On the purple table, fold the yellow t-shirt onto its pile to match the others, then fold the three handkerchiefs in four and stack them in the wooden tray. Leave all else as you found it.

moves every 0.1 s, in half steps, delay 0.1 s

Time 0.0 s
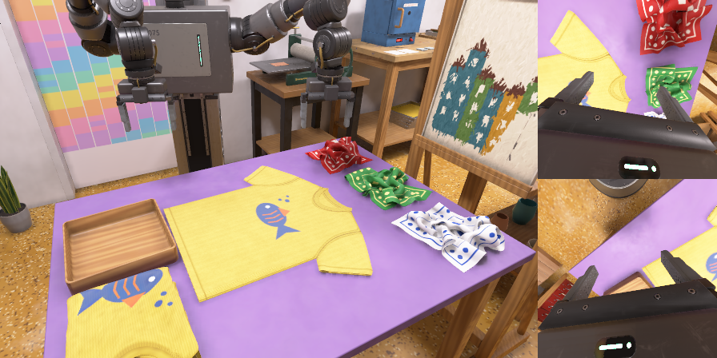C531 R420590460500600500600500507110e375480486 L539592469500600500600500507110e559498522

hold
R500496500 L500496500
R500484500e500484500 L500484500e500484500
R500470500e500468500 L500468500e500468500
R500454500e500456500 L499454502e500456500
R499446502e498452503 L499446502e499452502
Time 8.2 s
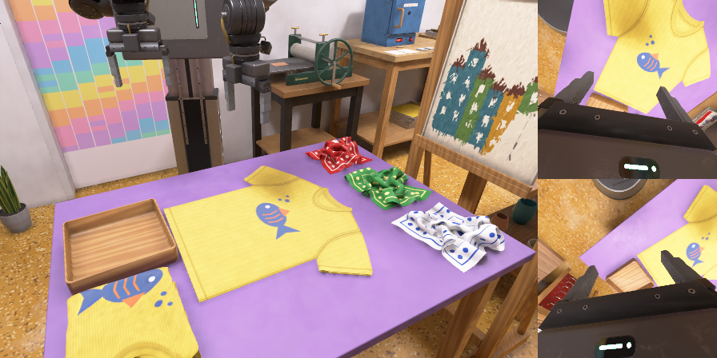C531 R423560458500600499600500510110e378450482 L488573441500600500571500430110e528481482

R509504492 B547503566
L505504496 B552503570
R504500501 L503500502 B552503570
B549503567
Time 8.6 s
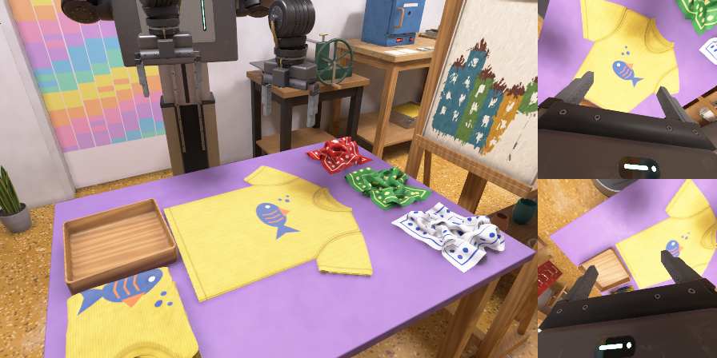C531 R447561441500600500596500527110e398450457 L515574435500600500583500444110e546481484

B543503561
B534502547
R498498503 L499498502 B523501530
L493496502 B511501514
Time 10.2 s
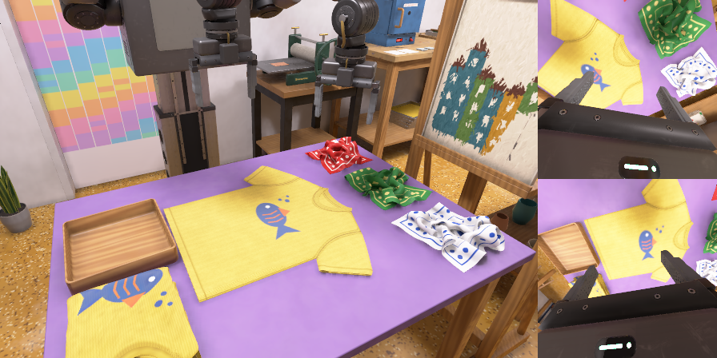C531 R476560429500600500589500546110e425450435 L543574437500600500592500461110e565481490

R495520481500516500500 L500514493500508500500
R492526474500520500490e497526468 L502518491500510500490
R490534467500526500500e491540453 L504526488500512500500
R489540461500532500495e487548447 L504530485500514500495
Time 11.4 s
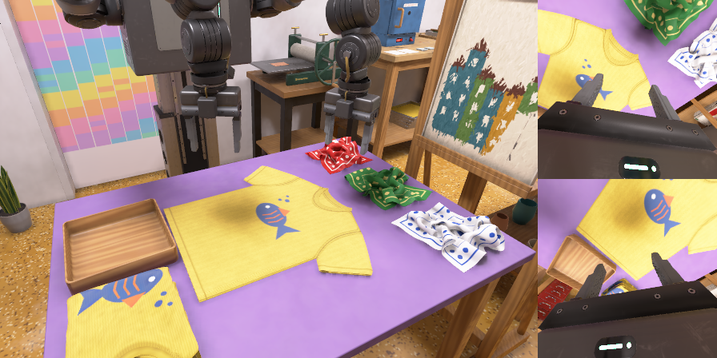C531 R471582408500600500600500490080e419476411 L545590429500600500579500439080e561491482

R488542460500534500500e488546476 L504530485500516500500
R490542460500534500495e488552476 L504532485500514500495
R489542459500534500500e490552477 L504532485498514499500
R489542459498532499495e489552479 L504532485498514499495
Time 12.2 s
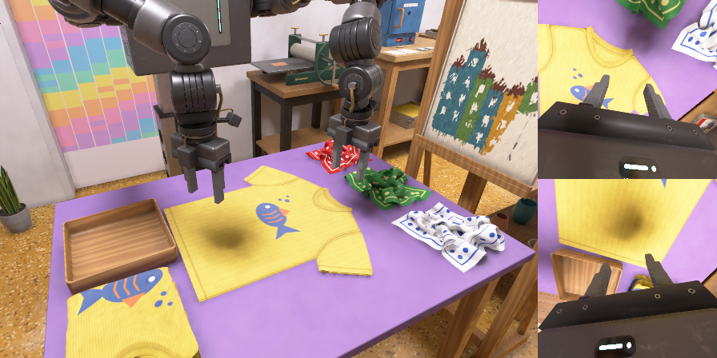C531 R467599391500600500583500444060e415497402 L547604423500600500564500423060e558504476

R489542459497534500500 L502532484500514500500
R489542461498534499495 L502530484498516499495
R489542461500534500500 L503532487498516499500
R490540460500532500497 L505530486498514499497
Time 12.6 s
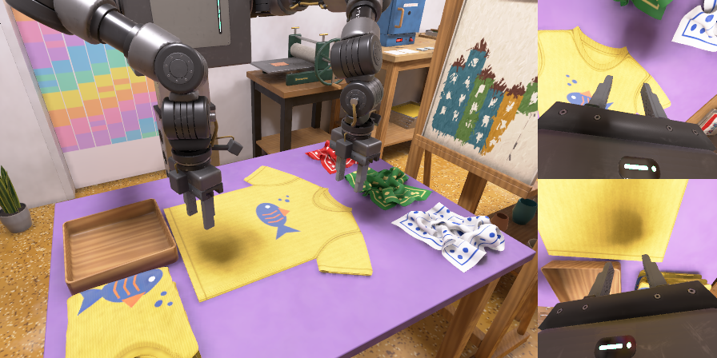C531 R465608383500600500567500426050e414507400 L548611420500600501556501417050e556509473

R491536466500528500500 L504528488499512502500e493530492
R492530471498524499500 L503522490500510500500e493530492
R494522478498518499500 L500516493500508500500
R495516484498512499500 L499512494500506500500
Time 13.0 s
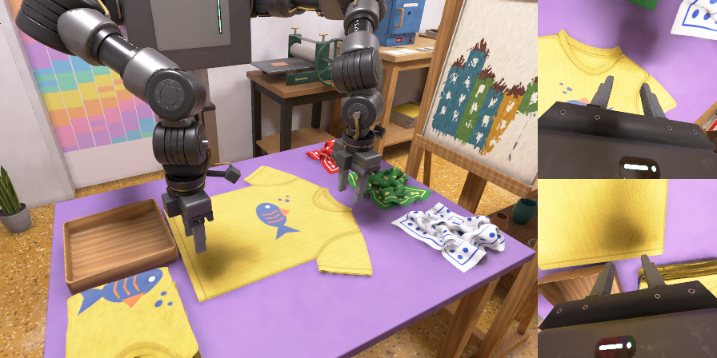C531 R463616375500600501550501414047e415515400 L549616418500600500548500412047e553515471

R499508492500506500500
R498502499499502502497 L500502500500502500497
R502498501499500502497 L500500500498500499497
R500498500500500500497
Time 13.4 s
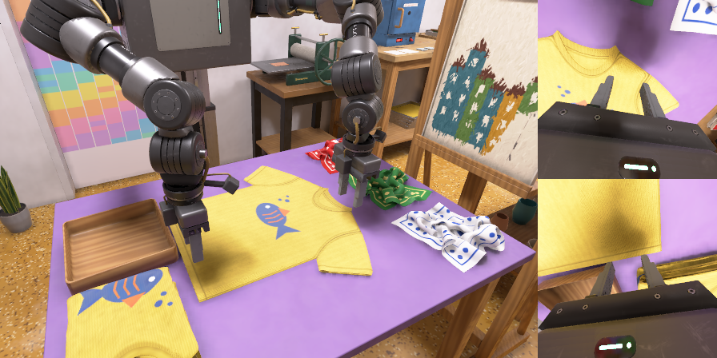C531 R462618373500600500545500411047e416517400 L549618417500600500545500411047e552517470

hold
hold
R499506502 L502506501
R499514502 L502512501
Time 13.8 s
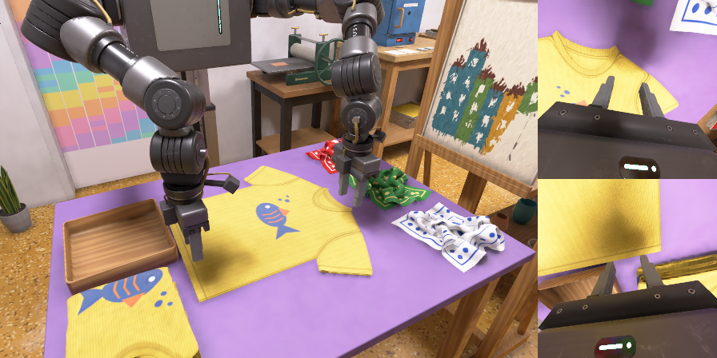C531 R462618373500600500545500411044e416517400 L549618417500600500545500411044e552517471

R500522500 L503520502
R500526500 L502526501
R497534500 L503536502e498538499
R497540500 L503540502502500501500
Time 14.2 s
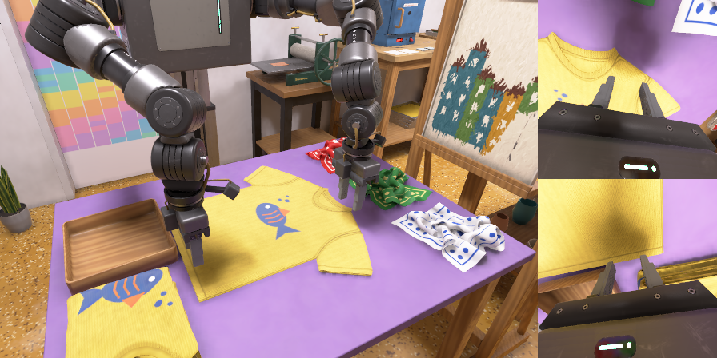C531 R462622373500600500545500411044e416520400 L549622417500600500545500411044e552520470

R499540502 L504538505
R500532503 L503530502
R499524502498500499500e499524502 L500524503
R497516500e494522501 L500516500
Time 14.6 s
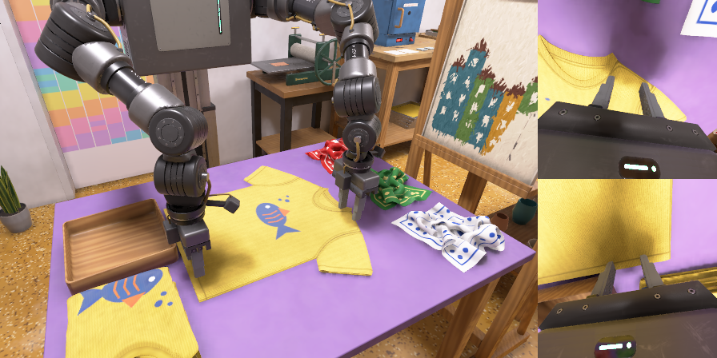C531 R462630373500600500545500411044e418526401 L550630418500600501545501411044e551527470

L500508500
R500502500
hold
R502500501
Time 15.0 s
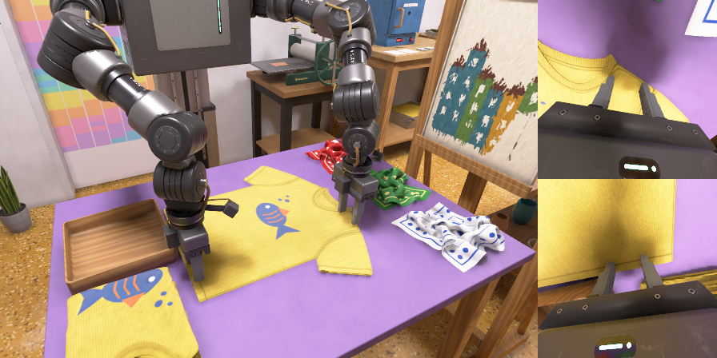C531 R462632373500600500545500411044e417529401 L550632418500600501545501411044e550529470

hold
R500502500 L499502502
R500506500 L499504502
R500506500 L500506500
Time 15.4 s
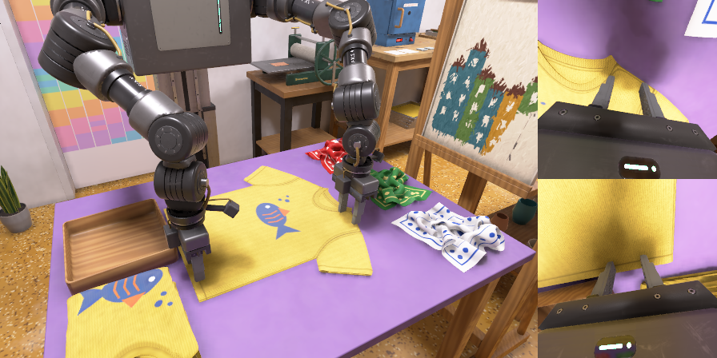C531 R462632373500600500545500411044e417529401 L550632418500600500545501411044e550529470

R500506500 L501506498
R500504500 L500506500
R500506500 L499506502
R500506500 L500506500
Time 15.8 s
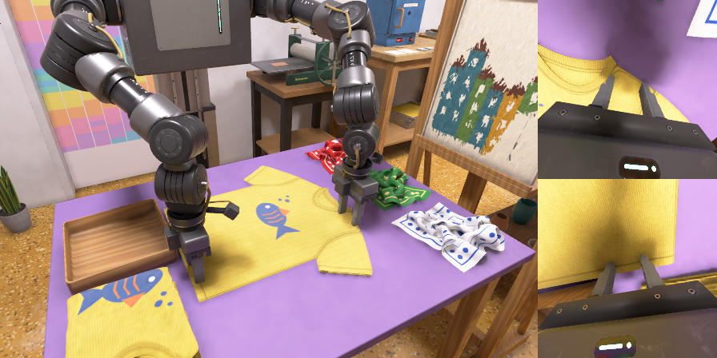C531 R462633373500600500545500411044e418530402 L550633418500600501545501411044e550530470

L500506500
L500508500
R500506500500500500494 L500508500500500500494
L500506500
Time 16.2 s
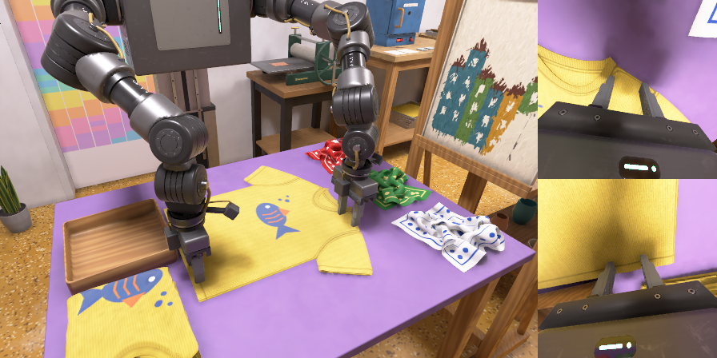C531 R462633373500600500545500411044e418530402 L550634418500600500545500411044e549530470

hold
hold
R500506500500500500495 L501506498500500500495
hold
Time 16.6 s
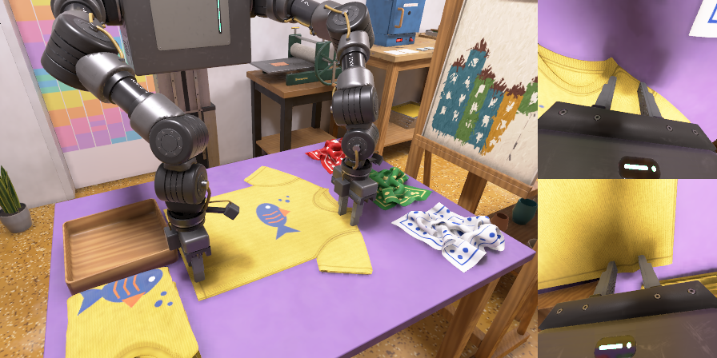C531 R462633373500600500545499411038e418530402 L550634418500600500545500411038e549530470

R500506500500500500495 L501508498500500500495
hold
R501506498503500500495 L500506500500500500495
hold
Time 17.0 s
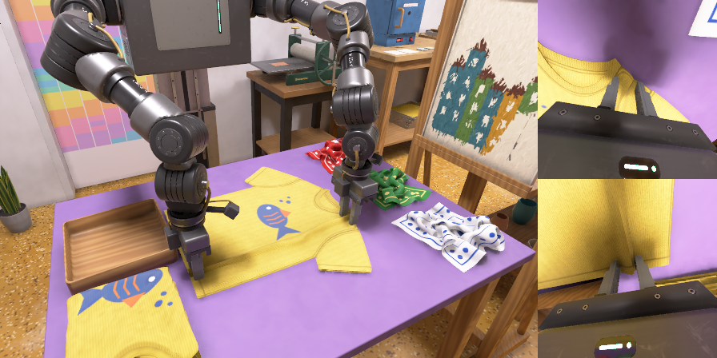C531 R462633374500600499545499411029e418530402 L550634418500600500545500411028e549530470

R500508497500500500494 L501508498500500500494
hold
R498506499500500500495 L500506500500500500495
hold
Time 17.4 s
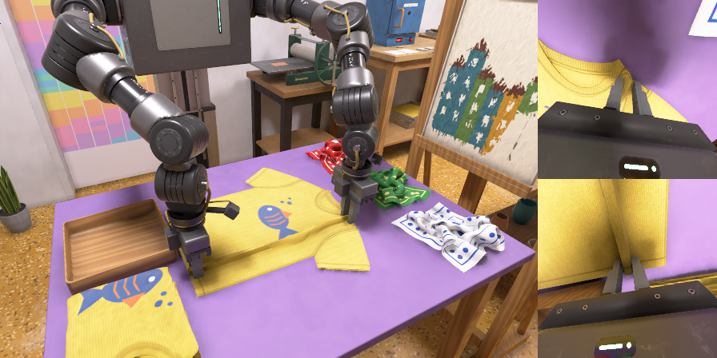C531 R462633373500600500545500411018e418530402 L550634418500600500545500411018e549531470

R500508500500500500496 L501508498500500500496
hold
R500506500500500500497 L502506501500500500497
hold
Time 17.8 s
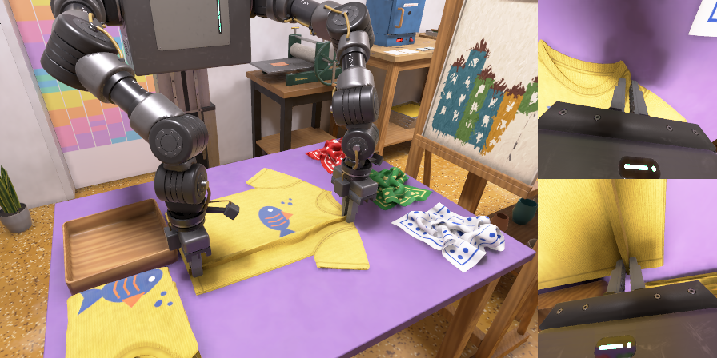C531 R462633373501600499545499411010e418530402 L550634418500600500545500411009e549530470

hold
hold
L501508498
hold
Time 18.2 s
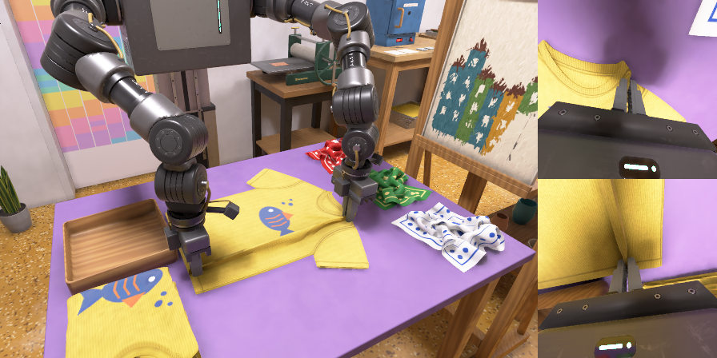C531 R462633373500600499545499411005e418530402 L550634418499600500545500411004e550530470

R498508499
L502506501
hold
hold
R500506500 L503508500
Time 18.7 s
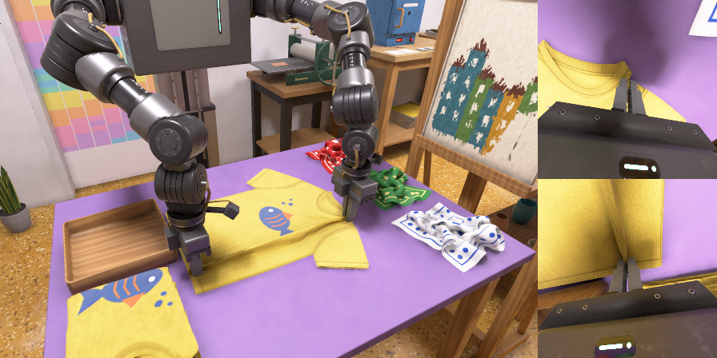C531 R462633373501600499545499411005e418530402 L550634418499600500545500411004e550530470

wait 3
R498508499
L500506500
hold
L503508500
R498506499
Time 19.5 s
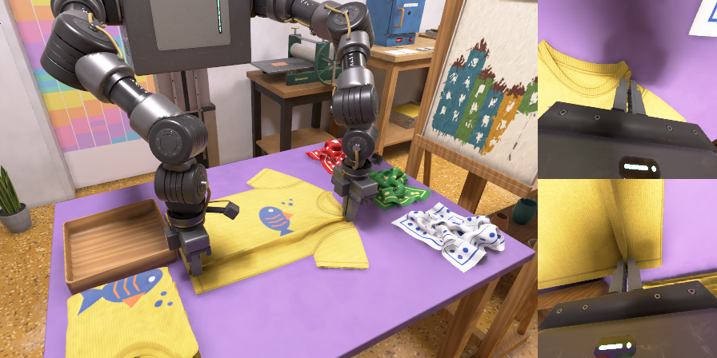C531 R462633373501600499545499411005e418530402 L550634418499600500545500411004e550530470

hold
hold
R500508500
hold
hold
R498506499
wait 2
R500508500
L502506501
hold
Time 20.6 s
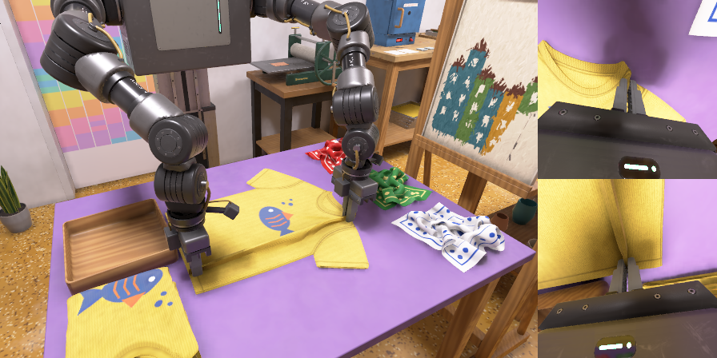C531 R462633373501600499545499411005e418530402 L550634418499600500545500411004e549530470

L501508498
R498506499
hold
hold
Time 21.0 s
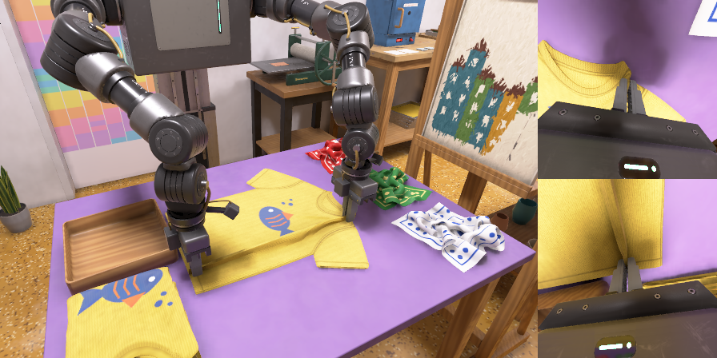C531 R462633373501600499546499411005e418530402 L550634418499600500545500411004e549530470

R500508500
L502506501
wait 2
R498506499 L501508498
hold
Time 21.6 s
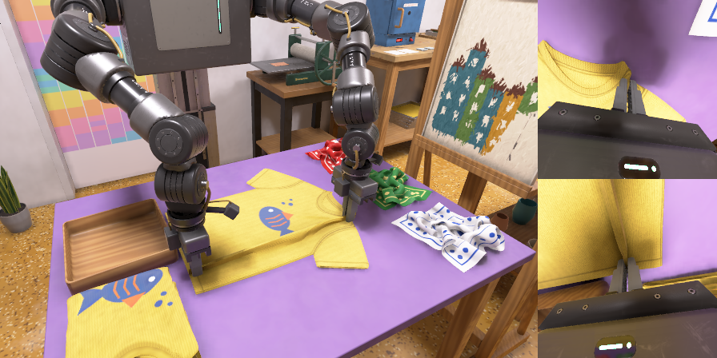C531 R462633373500600499545499411005e418530402 L550634418499600500545500411004e550530470

hold
hold
R500508500 L502506501
hold
hold
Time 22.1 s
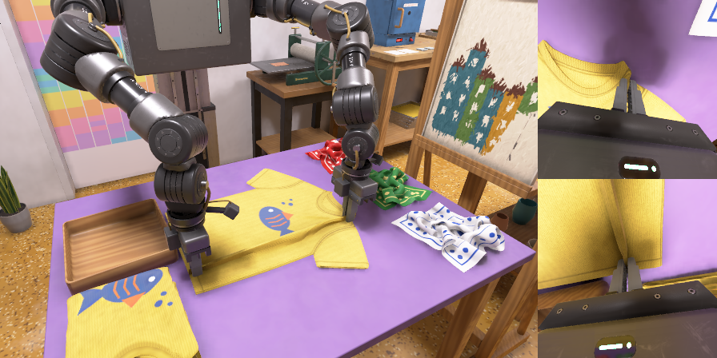C531 R462633373501600499545499411005e418530402 L550634418499600500545500411004e549530470

L500508500
R498506499
hold
hold
R500508500
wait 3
R498506499
hold
hold
R500498500 L503498500
R500488500502502501500 L503488500
R501474498 L503472500
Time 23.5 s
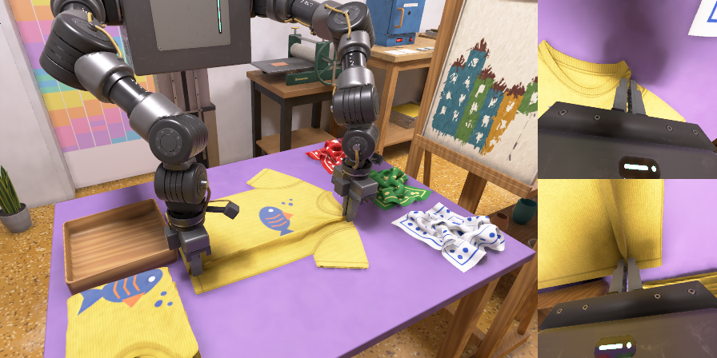C531 R462633373500600500545500411005e417530402 L550633418499600500545500411004e550530470

R501460498 L502458501
R500448500 L504446501501498498500
R501440498 L506438499
R502438497 L504434498498500499500
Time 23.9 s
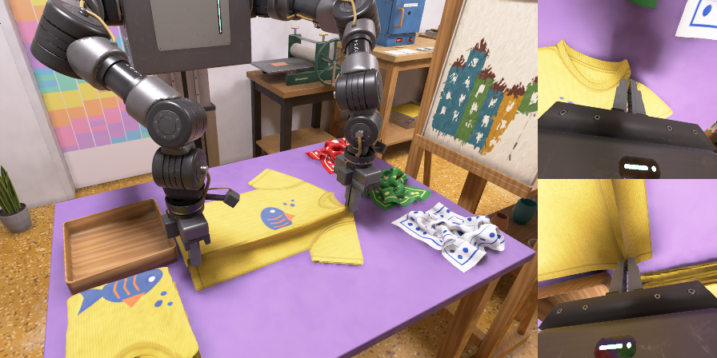C531 R462624373500600500545500411005e416525400 L551624418500600500545500411004e552524471

R504438495498500499500 L505436496497500498500
R506436495496500499500 L508436496495500496500
R508434493492500497500 L508434496494500498500
R509434492492500497500 L509434495492500497500
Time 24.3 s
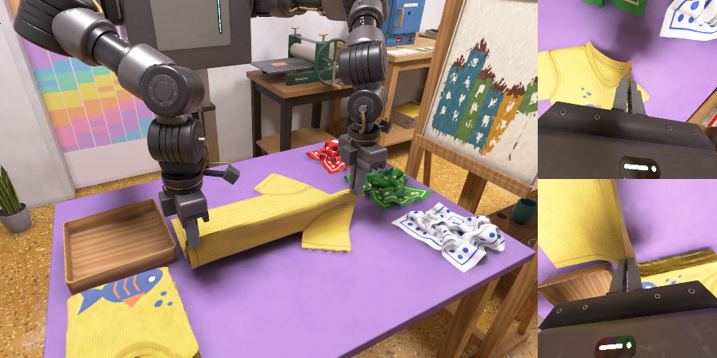C531 R463611372501600498545498411005e414515399 L552611417502600498545497411004e556515473

R509434492492500497500 L512434491492500497500e512450514
R513436490492500497500 L511434489492500497500
R514436488492500497500 L511436489492500497500
R513436487492500497500 L511438489494500495500
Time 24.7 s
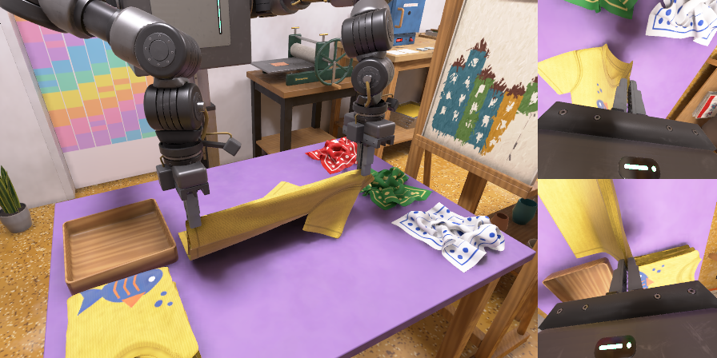C531 R466597370504600492545491411005e411506399 L554597415504600492545491411004e559505476

R513436487492500497500 L513436487494500495500
R512438484492500497500 L512438484492500497500
R513438483492500497500 L512438484492500497500
R513440483491500495500 L514440485491500495500
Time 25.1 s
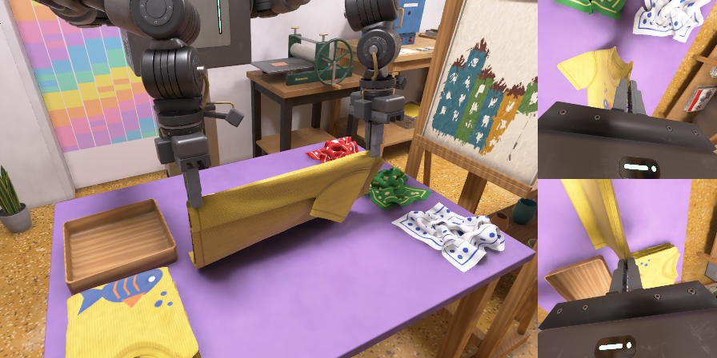C531 R468584367506599487544485412005e410498400 L557584412507599487545485412004e560497479

R513440483491500495500 L513440483489500494500
R513440480489500494500 L514440478489500494500
R513442477489500494500 L514442475489500494500
R514444473489500494500 L515444474489500494500e491466505
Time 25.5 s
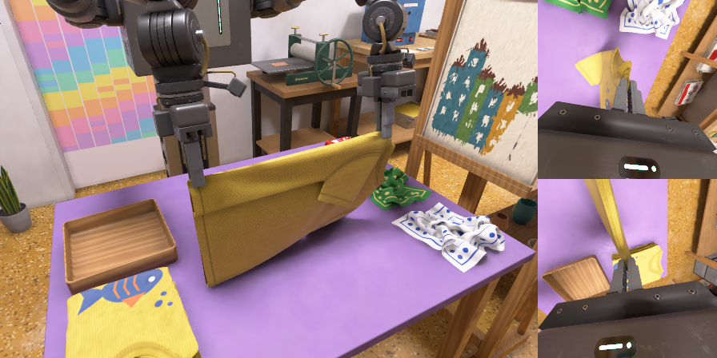C531 R471572363510597480544477413005e410490401 L560572408511597480544477413004e560491481

R518444471489500494500 L516444472489500494500
R519444469488500496500 L518444471489500494500
R519446469488500496500 L519444469488500493500
R518446466488500493500 L518446466488500493500
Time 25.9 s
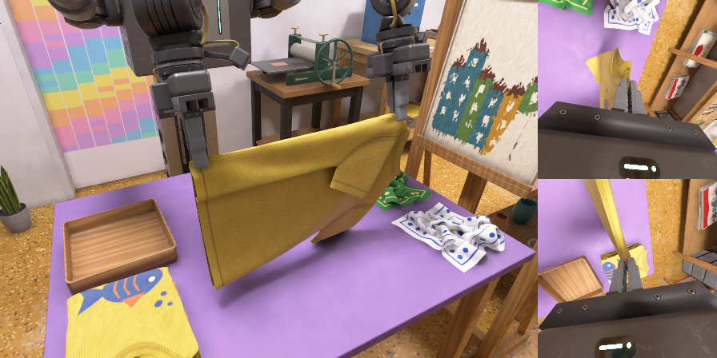C531 R475560357514595472543469415004e411485404 L563560402514595472543469415004e558484482

R517448465488500493500 L520448465489500494500
R516454467489500494500 L516454467491500495500
R514462473492500497495 L514460473491500495500
R511472479494500498500 L511470479492500497500
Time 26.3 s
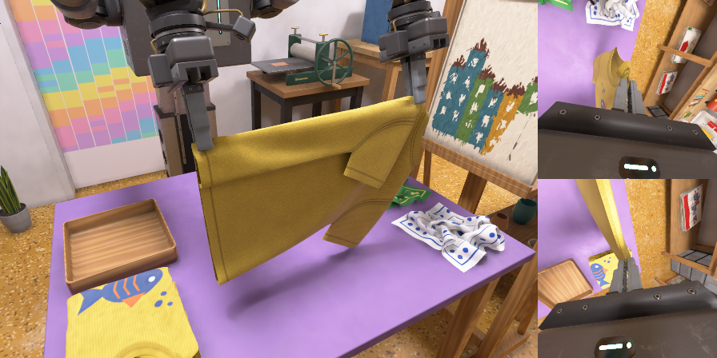C531 R478550350518592465541461418004e414481406 L567550395518592465542461418004e555481481

R509478485494500498500 L511480486495500496500
L505490494
R500496497
hold
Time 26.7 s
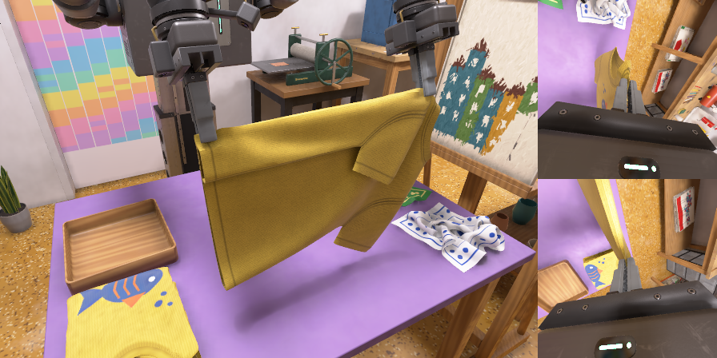C531 R480546347519591463541458419003e416480407 L568546393520591463541458419004e553480480

hold
hold
hold
hold
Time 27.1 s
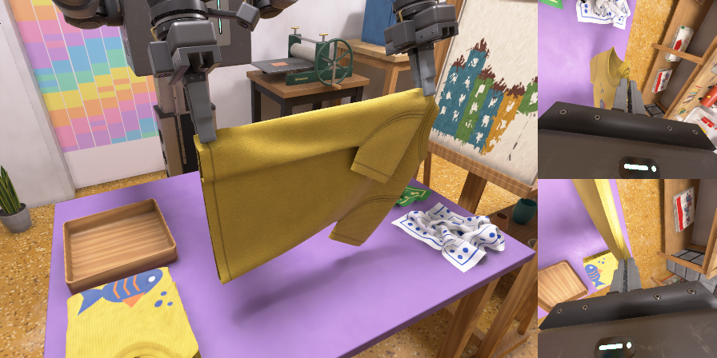C531 R480546347519591463541458419003e416480407 L568546392520591463541458419004e553480480

hold
hold
R497502508 L497502508
R492506517 L493506515
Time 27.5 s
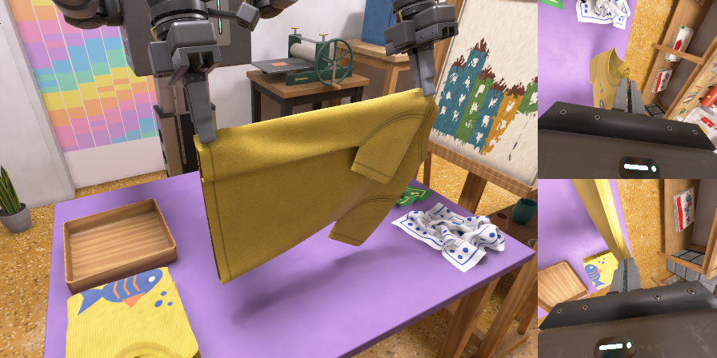C531 R480547347519591463541458419003e416480407 L568546393520591463541458419004e553480480

R488510526 L489512524
R484514533 L484516533499500502500
R480520543 L480522543
R478526549 L476526547e534498534
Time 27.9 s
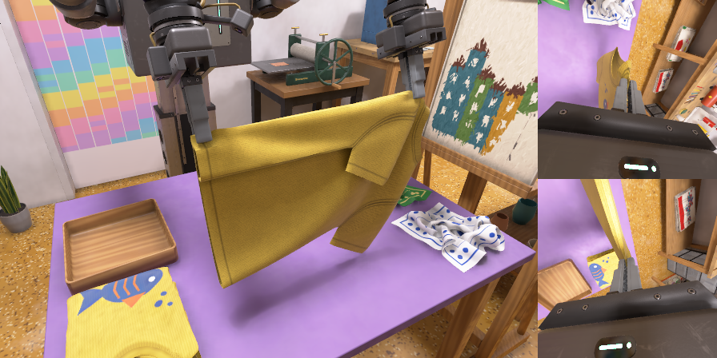C531 R477550354519591462541458419003e408479405 L565550399519591462541458419004e559480486

R478530551 L475532549e531500532
R475534549 L476534547
R476536547 L477536546
R477538546 L479538544
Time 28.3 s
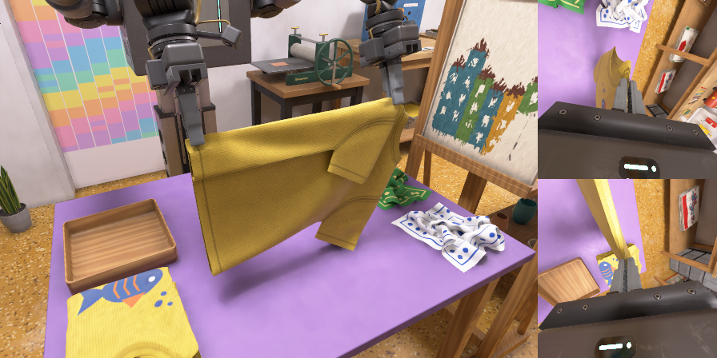C531 R472556363519591462541458419003e402480403 L561556408519591462541457419004e564480490

R479540544 L479540544
R479540544 L479540544
R479542544 L477542543
R478542541 L477544543
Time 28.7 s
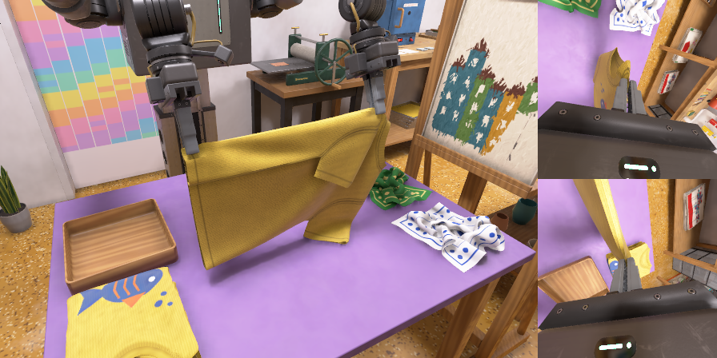C531 R468564372519591462541458419003e397482401 L556564417519591462541458419004e569483494

R478544541 L477546543e513516510
R478546541e494516495 L480544543e512516507
R478548541 L481546541e511518506
R481546541 L480546540
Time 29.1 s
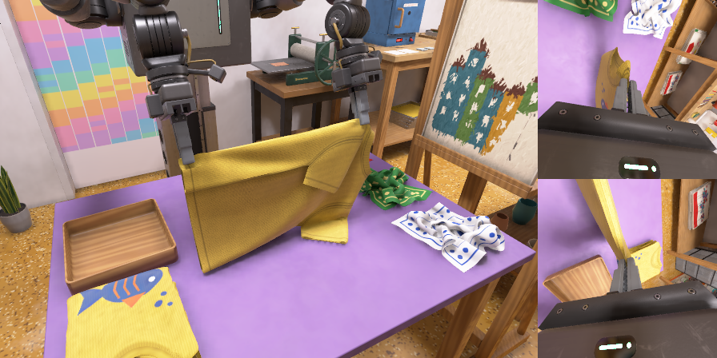C531 R463574381519591463541458419003e395486399 L552574425519591462541458419004e572487496

R481546541 L478548541
R478548541 L478546541
R480546540 L481546541
R480546540 L481546541
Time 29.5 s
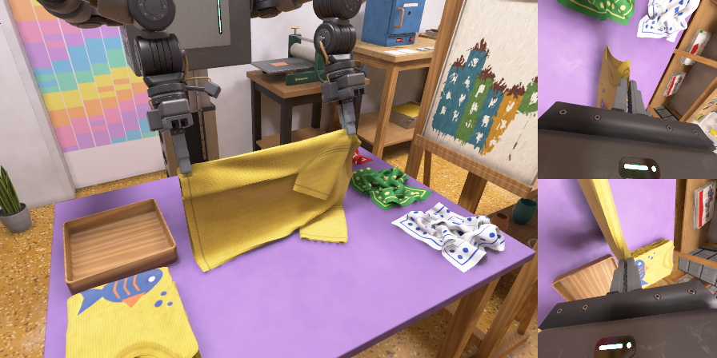C531 R459583389519591463541458419003e395491398 L547583434519591462541458419004e574492497

R480546540 L480548543
R480546543 L480546540
R481546541 L480546540
R480548540 L480546540e497528488
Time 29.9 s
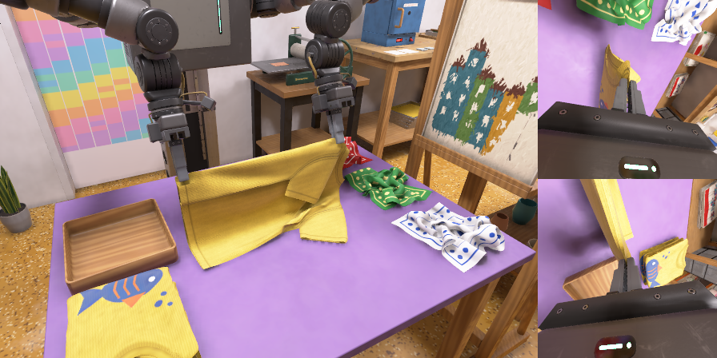C531 R455593398519591463541458419003e397497397 L543593442519591462541458419004e575498496

R480548540 L481546538e497530488
R480548540 L481548538e497536488
R481548538 L481548538e497536490
R482546537 L481548538
